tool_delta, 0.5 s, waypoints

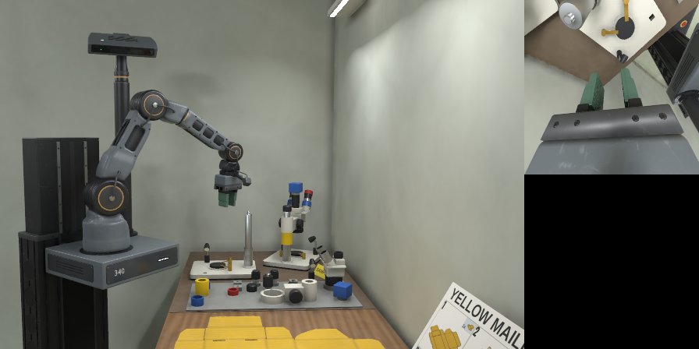R -126 253 1703, -7 100 5, -60 0 -80, 30. Base. Camera 1306, 0 9 100, 100 -1 0

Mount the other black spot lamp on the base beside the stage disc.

R574483464488492408500 B500500500
